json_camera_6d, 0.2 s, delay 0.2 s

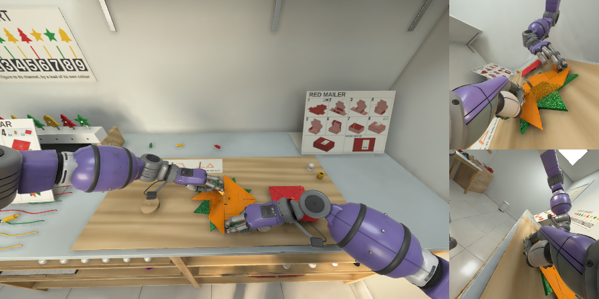R 67 255 478, -34 66 67, -94 -23 -26, 13, tips 27 78 96, 24 106 124, 6 107 125, -10 40 66. L -69 162 571, 36 67 65, -93 34 16, 16, tips 27 -78 96, 26 -110 123, 4 -109 124, -10 -40 66. Base. Head 0 41. Camera 513, 0 -76 -65
{"right": {"position": [0.067, 0.255, 0.478], "rotation": [0.022, 0.717, -0.697, -0.938, -0.225, -0.262], "gripper": 0.013, "thumb": [0.027, 0.078, 0.096], "index": [0.024, 0.106, 0.124], "middle": [0.006, 0.107, 0.125], "ring": [-0.010, 0.040, 0.066]}, "left": {"position": [-0.069, 0.162, 0.571], "rotation": [0.112, 0.665, -0.738, -0.928, 0.336, 0.163], "gripper": 0.016, "thumb": [0.027, -0.078, 0.096], "index": [0.026, -0.110, 0.123], "middle": [0.004, -0.109, 0.124], "ring": [-0.010, -0.040, 0.066]}, "base": [0.000, 0.000, 0.000], "head": [0.001, 0.712]}

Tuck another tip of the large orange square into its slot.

{"right": {"position": [0.066, 0.259, 0.485], "rotation": [0.018, 0.707, -0.707, -0.939, -0.231, -0.255], "gripper": 0.012, "thumb": [0.027, 0.079, 0.096], "index": [0.024, 0.106, 0.125], "middle": [0.006, 0.106, 0.126], "ring": [-0.010, 0.040, 0.067]}, "left": {"position": [-0.070, 0.166, 0.574], "rotation": [0.111, 0.663, -0.741, -0.935, 0.322, 0.148], "gripper": 0.001, "thumb": [0.027, -0.078, 0.096], "index": [0.024, -0.106, 0.124], "middle": [0.006, -0.104, 0.125], "ring": [-0.010, -0.040, 0.065]}, "base": [0.000, 0.000, 0.000], "head": [0.001, 0.712]}
